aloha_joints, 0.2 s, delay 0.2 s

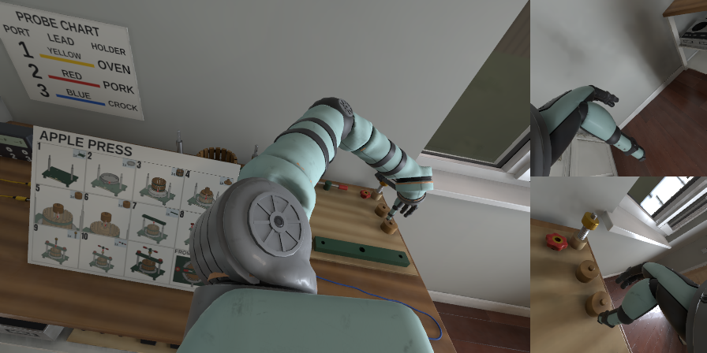R joints 124 129 91 76 -65 -40 -38, -369 -610 878, 0 0 -100, -87 -50 0, 57, tips 13 4 104, 18 74 105, 3 74 105. L joints -15 92 49 125 115 -93 62, 395 396 1073, 0 0 -100, -100 0 0, 81, tips 13 10 103, 18 -89 104, 3 -89 105. Torso joints 210. Base. Head -85 38. Camera 84 -87 1344, -3 -78 -62, -98 -9 16
[-0.263, 1.606, 0.852, 2.180, 2.001, -1.618, 1.074, 1.00, 0.013, 0.010, 0.103, 0.018, -0.089, 0.104, 0.003, -0.089, 0.105, 2.156, 2.250, 1.590, 1.327, -1.143, -0.692, -0.662, 0.71, 0.013, 0.004, 0.104, 0.018, 0.074, 0.105, 0.003, 0.074, 0.105, 0.210, 0.000, 0.000, 0.000, -1.483, 0.663]

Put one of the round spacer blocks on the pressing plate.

[-0.263, 1.606, 0.852, 2.180, 2.001, -1.617, 1.074, 1.00, 0.013, 0.010, 0.103, 0.018, -0.089, 0.104, 0.003, -0.089, 0.105, 2.164, 2.255, 1.592, 1.326, -1.132, -0.681, -0.681, 0.71, 0.013, 0.004, 0.104, 0.018, 0.074, 0.105, 0.003, 0.074, 0.105, 0.210, 0.000, 0.000, 0.000, -1.482, 0.663]
